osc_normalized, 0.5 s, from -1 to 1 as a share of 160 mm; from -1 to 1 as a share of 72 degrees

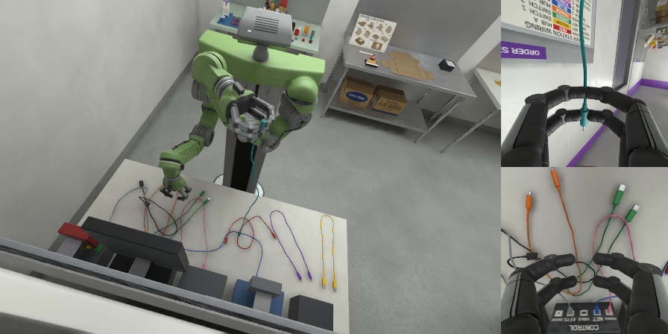R 442 -230 129, 5 0 -100, 0 100 0, 22, tips 18 -19 131, 18 19 131, -18 19 130, -18 -19 131. L 494 89 722, 64 76 -11, -76 65 0, 0, tips 19 5 129, 18 -4 130, -18 -10 129, -18 11 129. Base. Camera 893 94 1124, -59 -2 -81, -23 96 14

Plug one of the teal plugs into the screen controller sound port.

[0.000, 0.000, 0.000, 0.000, 0.000, 0.000, 0.64, 0.000, 0.000, 0.000, 0.000, 0.000, 0.000, 0.000, 0.000, 0.000, 0.000, 0.000, 0.000, 0.004, 0.004, 0.455, 0.041, -0.036, -0.003, 1.00, 0.000, 0.000, 0.000, 0.000, 0.000, 0.000, 0.000, 0.000, 0.000, 0.000, 0.000, 0.000, 0.000, 0.000, 0.000]
